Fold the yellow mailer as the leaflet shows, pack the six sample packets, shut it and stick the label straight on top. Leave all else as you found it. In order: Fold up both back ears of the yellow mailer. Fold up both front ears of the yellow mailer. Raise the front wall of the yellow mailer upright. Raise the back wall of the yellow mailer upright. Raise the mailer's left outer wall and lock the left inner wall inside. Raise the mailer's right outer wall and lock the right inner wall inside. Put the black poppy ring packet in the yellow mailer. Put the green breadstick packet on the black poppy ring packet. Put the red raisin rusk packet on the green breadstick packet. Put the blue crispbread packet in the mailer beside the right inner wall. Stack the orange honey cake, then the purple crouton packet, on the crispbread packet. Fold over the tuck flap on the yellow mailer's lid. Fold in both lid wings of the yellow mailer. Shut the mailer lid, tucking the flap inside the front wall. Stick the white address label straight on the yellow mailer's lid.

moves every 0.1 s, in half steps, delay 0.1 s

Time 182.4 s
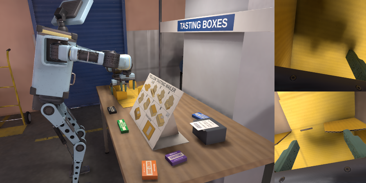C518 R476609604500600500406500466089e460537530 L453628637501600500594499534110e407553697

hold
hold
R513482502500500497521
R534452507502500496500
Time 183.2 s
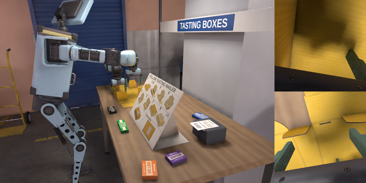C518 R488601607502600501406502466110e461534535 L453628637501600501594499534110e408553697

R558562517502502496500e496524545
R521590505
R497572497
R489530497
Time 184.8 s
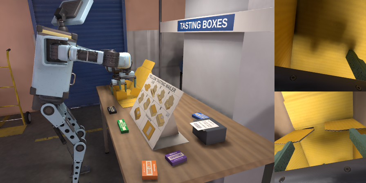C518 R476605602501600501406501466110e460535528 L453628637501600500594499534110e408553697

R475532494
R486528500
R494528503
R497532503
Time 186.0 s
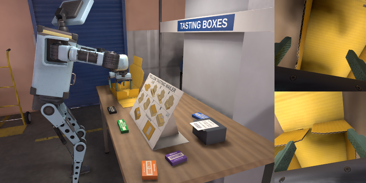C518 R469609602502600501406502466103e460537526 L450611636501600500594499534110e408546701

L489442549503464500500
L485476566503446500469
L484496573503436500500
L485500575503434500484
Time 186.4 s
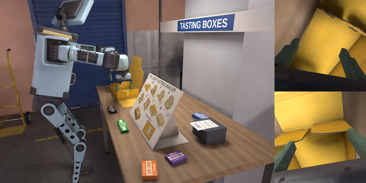C518 R469609602501600501406502466103e460538526 L446597647501600502579498562078e405539710

L484504573504436499500
L484504573504436499486e456496544
L484502573504436499500e456494541
L484502573503436500485e456496538
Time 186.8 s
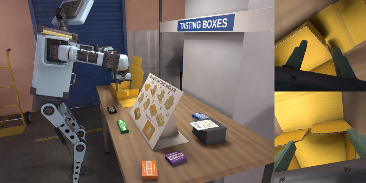C518 R469609602501600501406502466103e460537526 L443597661501600505546495589051e395539720

L484504573503436500500e455500537
L484504573504436499484e455498534
L484508579504436499500
L483516584504440499488
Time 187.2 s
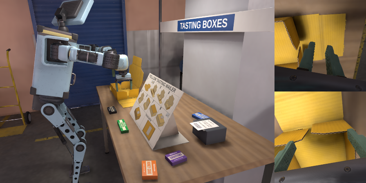C518 R469609602501600501406501466103e460537526 L438597679499600509493491599021e385538728

L488534586503458500500
L493554586500478500490
L495566585500492500500
L498564576
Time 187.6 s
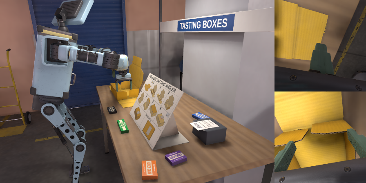C518 R469609602501600501406501466103e460537526 L435604695496600509467490594000e374540734

L500540547
L502514517
hold
hold
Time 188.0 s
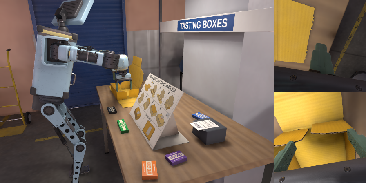C518 R469609602501600501406501466103e460537526 L434612706497599510467490594000e369542736

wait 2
L504504499
hold
L506504500
hold
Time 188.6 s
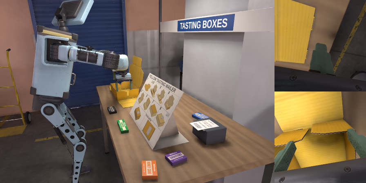C518 R469609602501600501406501466103e460537526 L435613706497599510467490594000e369542735

hold
hold
L508548500e510512493
R503524497500500503500 L513588502500502500500
L510578502
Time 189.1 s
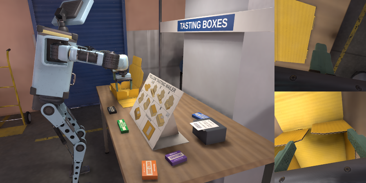C518 R469609602501600501406501466103e460538526 L435616706497599510467490594000e370543735

R504524499499500501500 L506540500
L506520497
L504518499
L504514499
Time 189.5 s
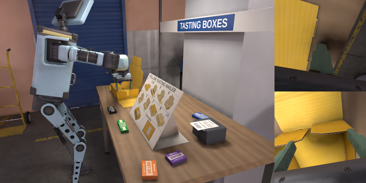C518 R469609602501600500406501466103e460538526 L436627705497599510468490594000e372548732

L504508496
L506508489
L508506482
L509506480
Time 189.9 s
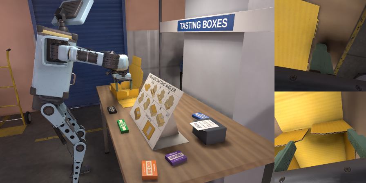C518 R469609602501600500406501466103e460538526 L436628705497599510467489594000e373548732

L507504487
L506492492
L504478493496502498500
L504468493492502497500
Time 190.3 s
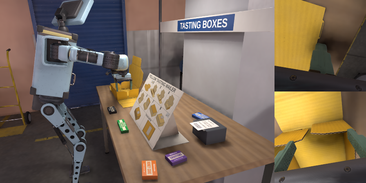C518 R469609602501600500406501466103e460538526 L437628703497599510468489594000e374549731

L506468489486500497500
L507472487480500494500
L508474485475500491500
L510478482471500489500
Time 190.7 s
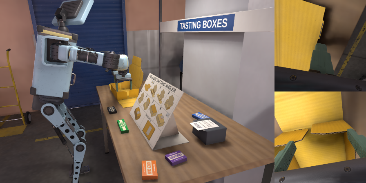C518 R469609602501600500406501466103e460538526 L437621702500600502468498595000e371546734

L511480479471500489500
L511480476472500491500
L512482472472502491500
L512494469478502494500e494500503
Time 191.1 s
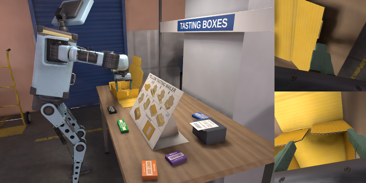C518 R469609602501600500406501466103e460538526 L438616699507598482468519593000e365545736

L514504468483500497500
L515512464486500497500
L515510466487500495500
L514484462486500497500
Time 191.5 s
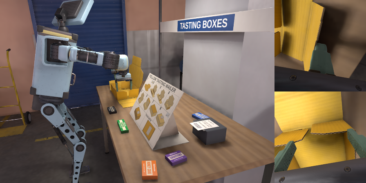C518 R469609602501600500406501466103e460538526 L440615694510595471469531590000e364546736

L513460458483500500526
L511462465484500501500
L506476475486500500540
L503486480486500500534
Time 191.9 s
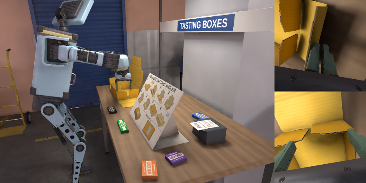C518 R469609602501600500406501466103e460538526 L442610687512591461470541586006e365546736

L502492479487500501540
L505498476487500501527
L505504473486500500534
L505510473487502501500
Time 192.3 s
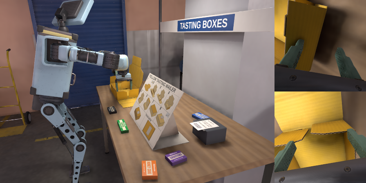C518 R469609602501600500406501466103e460538526 L443607682513587451469550581069e365547736

L507514469489502500517
L510516455489500500500
L513516444489500502487e523516484
L519514430490502504500e536516477
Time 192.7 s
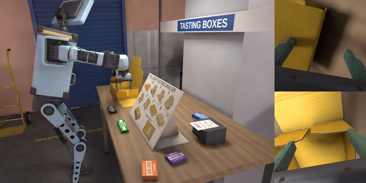C518 R469609602501600500406501466103e460538526 L445608675514581443470558576100e366551734

L522514424496502504476
L516520433511502512500
L508524454528504518487
L504520475533506521500
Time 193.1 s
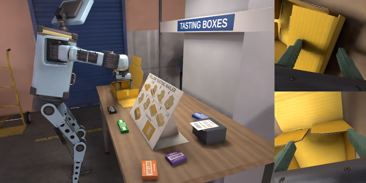C518 R469609602501600500406501466103e460538527 L448611660510581442467558575069e376554729

L497520491535506522490
L493522501532506525500
L490526504530508526490
L491526508529508528486
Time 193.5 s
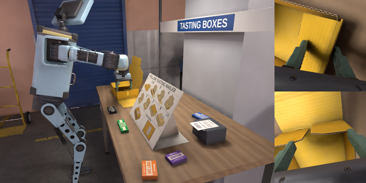C518 R469609602500600500406500466102e460538527 L448614657495593463464533587051e388551721

L493526510527508529490
L494524514526510528474e547490456
L492520518523508525500
L494514517514504515500
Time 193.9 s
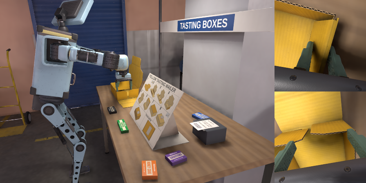C518 R469609602500600500406500466102e460538527 L446618659475595483466508594024e399549712

L494512514505502509491
L495510513501500504491
L497510511503500503492
L497508508503500503494
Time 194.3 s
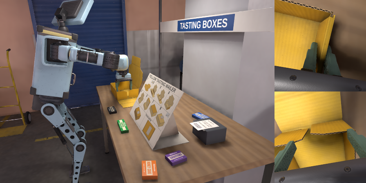C518 R468609602500600500406500466102e460538527 L446618660468594488468501595013e401548710

L497508508501500501495
L497508508501500501495
L498508507501500501495
L498510507500500503504
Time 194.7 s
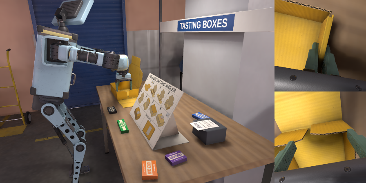C518 R468609602500600500406500466102e460538527 L445618660468594489468501595009e401548710

L496524507500500506500
L494540508498500510500
L491546505495500513500
L490544504494500514500
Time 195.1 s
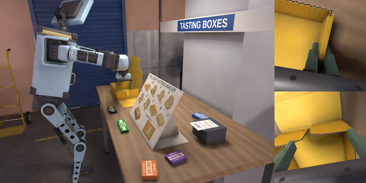C518 R468609602500600500406500466102e460538527 L445619660467594489468500595010e402549708

L491538505497500511500
L494540505497500508500
L496538507
L496540507
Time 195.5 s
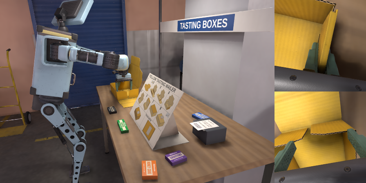C518 R469609602500600500406500466103e460538527 L444624660461591486468500595010e403552706

hold
hold
hold
R507492493499508499480 L491528505495500513490
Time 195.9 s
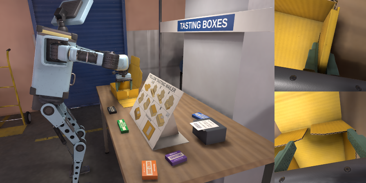C518 R469609602500600500406500466103e460538527 L445625660463592487468500595010e402552706

R509464486499520499467e502474482 L491526505
R513456479502536496500 L491524505
R516468471499552496478
R518484467497560497500
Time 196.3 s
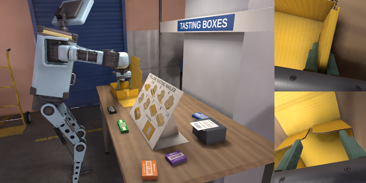C518 R470603599501600500402501481070e460534523 L445625660464592487468500595009e402552707

R518492467497562497491
R515498466497562497500
R514498465497562497492
R515500464497560497500e492494474
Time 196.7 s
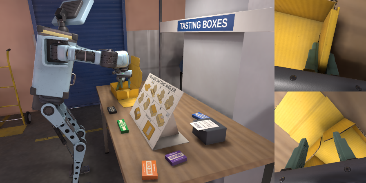C518 R473600592503600498402503521051e458534517 L445625660463592487468500595009e402552707

R517500465499560496491e494492476
R517500465499560496500
R517502462497562497489
R520506457497562497500
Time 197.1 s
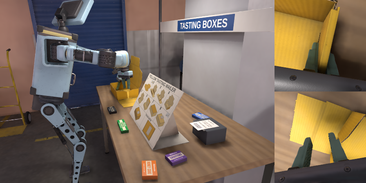C518 R476599583504600494425507566034e457533512 L445625660463592487468500595009e402552707

R524514450497560497488
R530528439497550497500
R535544432499536499490
R539556428499520499500e478510463
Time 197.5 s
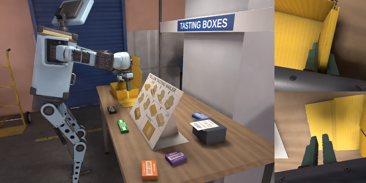C518 R479601574504600491457510590011e454534505 L445625660463592487468500595009e402552707

R536558433e481508471
R522538460
R509516489
hold
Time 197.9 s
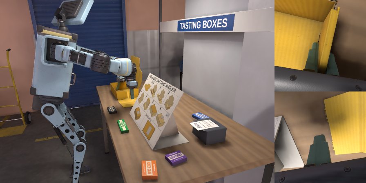C518 R487612558504599490468510594000e450536499 L445625660463592487468500595009e402552706

hold
hold
hold
R504504504
R507504504
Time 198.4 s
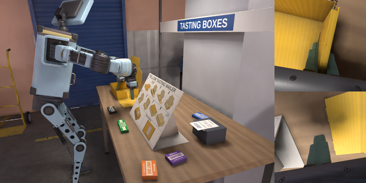C518 R487612558504599490468511594000e450536499 L445625660463592487468500595009e402552706

hold
R503502503
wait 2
R508550503501498501500
R515590505
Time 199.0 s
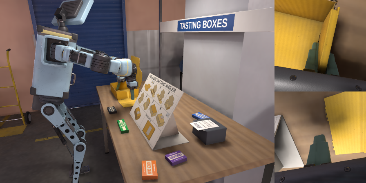C518 R487613559504599490468511594000e450536499 L445625660463592487468500595009e402552706

R511578503499498501500
R506540503
R501520504
R501518504
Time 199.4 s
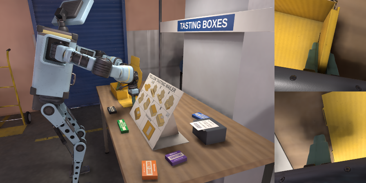C518 R489626559503599490467511594000e450543503 L445625660463592487468500595009e402552707

R503514506
R501508507
R498508513
R497506520
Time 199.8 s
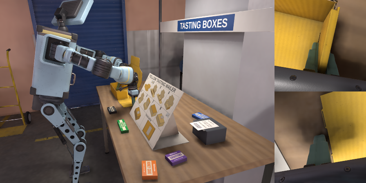C518 R489628559504599490467511594000e450544504 L445625660463592487468500595009e402552706

R495506521
R497504514
R500492508
R501478507504500502500
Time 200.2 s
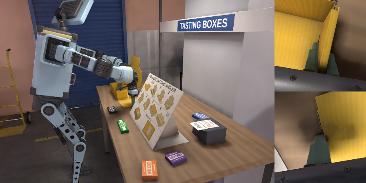C518 R488628561504599489467511594000e451544505 L445625660463592487468500595009e402552706

R500468508510500505500e499480484
R498468513515500505500
R498472516520500506500
R498474518525500509500
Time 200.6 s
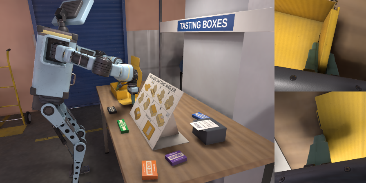C518 R487622562502600495467505594000e451541502 L445625660463592487468500595009e402552707

R497476520529500511500
R497478523529500511500
R495480527528500509500
R495484530528500509500
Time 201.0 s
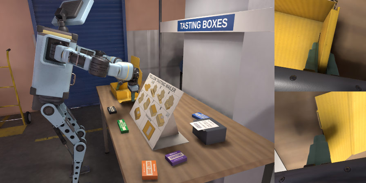C518 R487617564495599514467485593000e447540496 L445625660463592487468500595009e402552707

R492494532521500508500
R492504532515500505500
R492510535514500506500
R492508535514500506500
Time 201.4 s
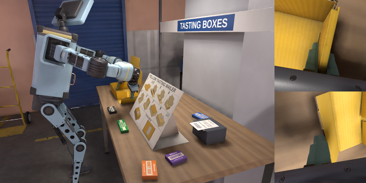C518 R485615569491596527468471590000e446541495 L445625660463592487468500595009e402552707

R488486539513500507500
R483462543511500509526
R486460535511500509500
R489474524511500509540e501492499
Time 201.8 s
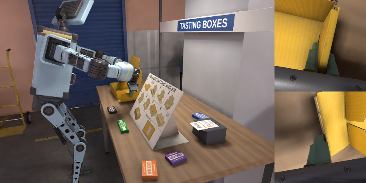C518 R482611577486592537470461587000e447543496 L445625660463592487468500595009e402552707

R491486517511500509533
R491492520511500509540
R489500521511500509500
R489504524510500507533
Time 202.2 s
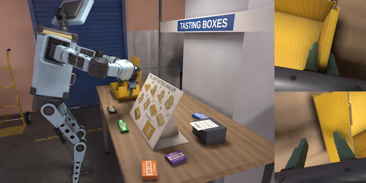C518 R480607581481588544473452584058e447542496 L445625661463592488469500595009e402552707

R488508525510500507500
R486514529510500507517
R482516539508498509500
R477516555508498509487
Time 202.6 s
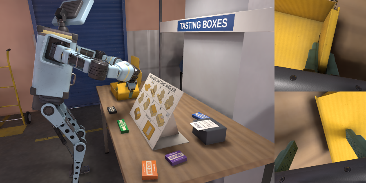C518 R477608586477583551477444580100e446545497 L445625661463592488469500595009e402552707

R473514567505500509500
R470514573500500506478e520512544
R474518563484496501500
R479522545469494496487
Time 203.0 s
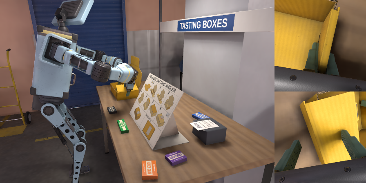C518 R471610599473579555480439577073e449549504 L445625661463592488469500595009e402552707

R487522521461494496500
R493520504459494497490
R497520497460494499500
R499522493460492502486
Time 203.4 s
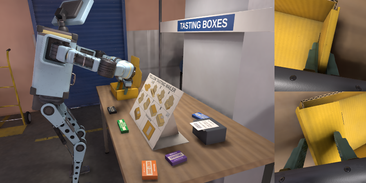C518 R468613605473591532475461589051e455546517 L445625661463592488469500595009e402552706

R499526490460492505500
R499524490462492506473
R502522484464492506500e509492563
R503518486469490508500
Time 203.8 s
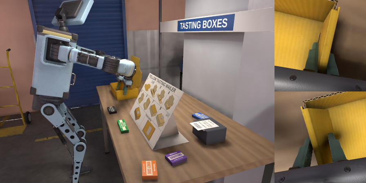C518 R467617602470595504471487595025e459544530 L445625661463592488469500595009e402552706

R505514487480494505500
R505512485490498501491
R505512485496500501491
hold
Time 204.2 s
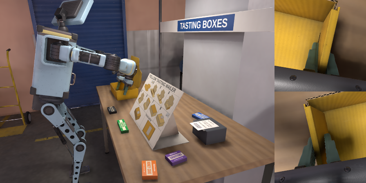C518 R467617602468594490467498594019e460543538 L445625661463592488469500595009e402552706

hold
hold
hold
R505506487
R505500487
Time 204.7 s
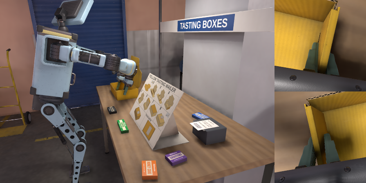C518 R467617601468594491466497594017e460543537 L445625661463592488469500595009e402552706

R505498487
hold
R505502490494500500490
hold
